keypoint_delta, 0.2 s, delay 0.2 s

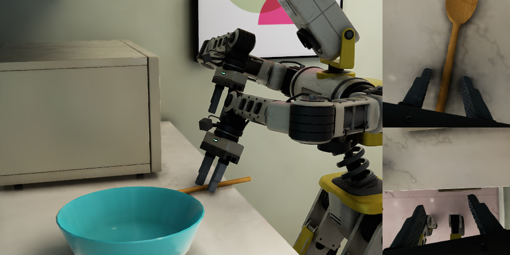R 74 322 1538, -33 93 -14, -41 0 91, 64. L 32 449 1286, -40 89 -22, -48 0 88, 46. Camera 465, 0 23 97, 100 1 0

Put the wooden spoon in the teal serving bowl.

L500500500522500460478500540
